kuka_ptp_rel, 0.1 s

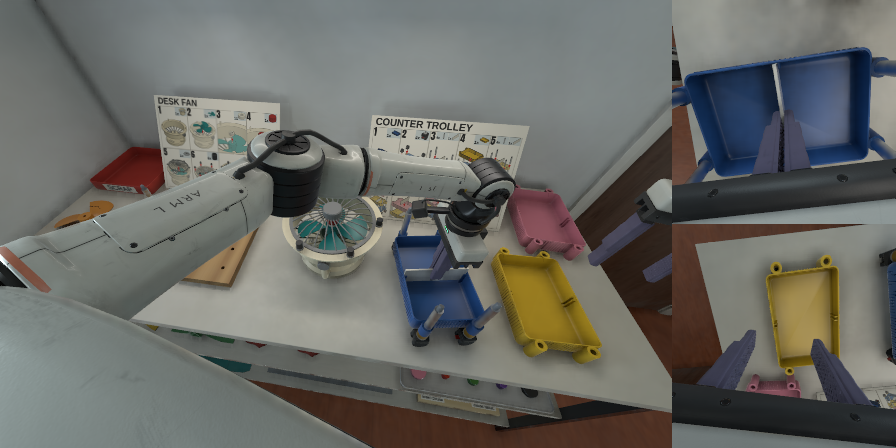R joints 93 41 -96 59 -85 88 -162, 588 -356 198, 0 0 -100, 0 100 0, 75. L joints 82 -7 -99 53 -92 79 -5, 517 -58 91, 0 1 -100, 91 42 1, 3. Torso joints 372. Base. Head 23 48. Camera 143 31 599, 62 26 -74, 39 -92 0

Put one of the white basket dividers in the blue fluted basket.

R: PTP_REL {A1 -0.02, A2 -0.04, A3 0.00, A4 -0.07, A5 0.01, A6 0.00, A7 -0.04}
L: PTP_REL {A1 -0.23, A2 -0.10, A3 -0.10, A4 -0.29, A5 -0.08, A6 -0.19, A7 -0.15}
L: GRIP(0.0)
